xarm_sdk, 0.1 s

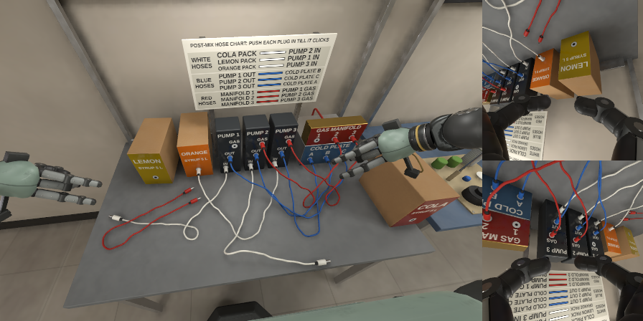R 489 -388 329, 54 38 -75, -58 82 0, 25, tips 0 -22 129, 23 102 129, 0 21 131, -23 102 129. L 494 385 328, 53 -39 -75, 58 81 0, 25, tips 0 22 129, 23 -103 129, 0 -21 130, -23 -102 129. Base. Camera 130 -8 738, 66 -9 -74, -13 -99 0
right.set_servo_cartesian([489.4, -387.8, 329.3, -179.9, 41.5, -144.6])
right.set_gripper_position(167)
right.move_thumb(0.0, -22.0, 128.7)
right.move_index(23.0, 102.1, 129.1)
right.move_middle(0.0, 20.5, 130.6)
right.move_ring(-23.0, 102.3, 129.2)
left.set_servo_cartesian([493.6, 385.0, 327.5, -179.6, 41.3, 144.5])
left.set_gripper_position(169)
left.move_thumb(0.0, 22.3, 128.7)
left.move_index(23.0, -102.7, 129.1)
left.move_middle(0.0, -20.5, 130.3)
left.move_ring(-23.0, -102.4, 128.8)
base.move(0.0, 0.0, 0.0)

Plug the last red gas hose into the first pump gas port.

right.set_servo_cartesian([490.1, -389.0, 328.5, -180.1, 41.5, -144.7])
right.set_gripper_position(168)
right.move_thumb(0.0, -22.3, 128.9)
right.move_index(23.0, 102.0, 129.0)
right.move_middle(0.0, 20.5, 130.8)
right.move_ring(-23.0, 101.5, 130.0)
left.set_servo_cartesian([508.3, 361.1, 297.4, -179.1, 38.6, 142.3])
left.set_gripper_position(171)
left.move_thumb(0.0, 22.2, 128.7)
left.move_index(23.0, -102.7, 129.3)
left.move_middle(0.0, -20.8, 130.0)
left.move_ring(-23.0, -102.0, 129.4)
